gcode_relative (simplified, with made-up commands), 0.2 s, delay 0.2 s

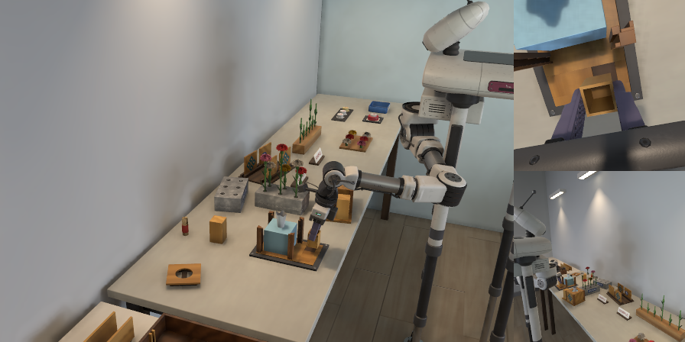R 485 473 873, 21 0 -98, 0 -100 0, 33. Base. Camera 135 1923 1742, 33 -86 -40, -93 -36 2

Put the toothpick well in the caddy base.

G91 G1 X0.0 Y0.0 Z0.0 A0.0 B0.0 C0.0 S0.0
